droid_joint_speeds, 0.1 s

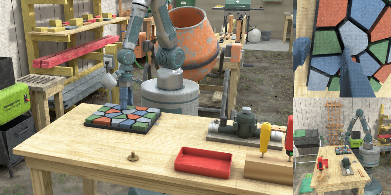R joints 39 15 141 20 15 46, 334 -218 46, 18 -3 -98, 96 -23 18, 64. Torso joints 132. Base. Camera 1851 46 625, -94 -9 -33, -10 100 -1

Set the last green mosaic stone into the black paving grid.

[0.01, -0.22, -0.03, -0.27, 0.24, 0.27, 0.29, 0.000, 0.000, 0.000, 0.00]
